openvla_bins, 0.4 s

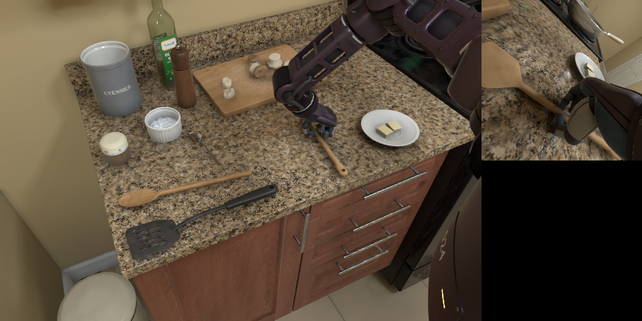R 193 -62 950, 1 71 71, 97 -17 16, 1, tips 15 27 90, 16 45 92, 5 37 61, -8 34 54, -18 33 49. Camera 647, -3 -70 -72

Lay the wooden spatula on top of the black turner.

113 118 104 126 110 112 0 129 131 126 129 124 126 128 128 125 128 128 126 128 128 127
